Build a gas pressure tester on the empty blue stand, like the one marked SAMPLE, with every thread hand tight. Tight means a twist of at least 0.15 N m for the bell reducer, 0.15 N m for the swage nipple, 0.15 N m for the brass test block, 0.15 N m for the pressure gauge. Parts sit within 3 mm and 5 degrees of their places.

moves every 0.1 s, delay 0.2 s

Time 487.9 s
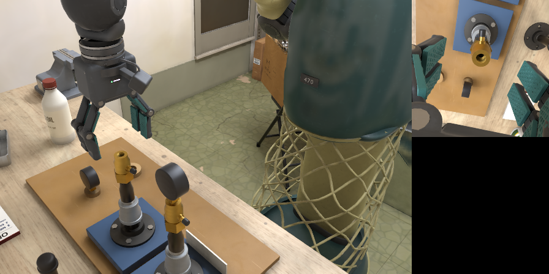C534 R461583382499600500429500429085e511490484

R483496519500446499500e462505529
R483501520500446499500e462508529
R482503520500446500500e463511528
R482506519500446500500e464514527
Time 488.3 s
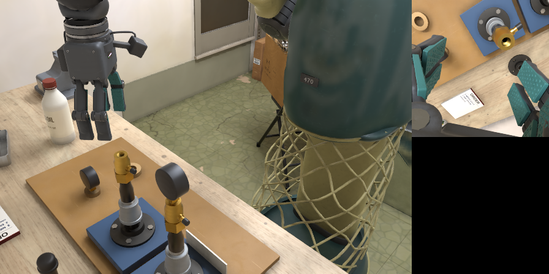C534 R454579390500600500503500400085e495491497

R483509519501446499500e465516525
R484510518501445499500e466518525
R485512518500445500500e467520524
R485515517500446500500e469522523
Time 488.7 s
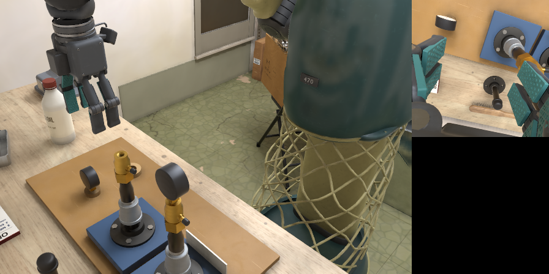C534 R446582398500600500575500434085e480496509

R485516516500446500500e471523521
R487518515500446499500e473524519
R488519514500446499500e474525518
R489521513500446500500e476526516
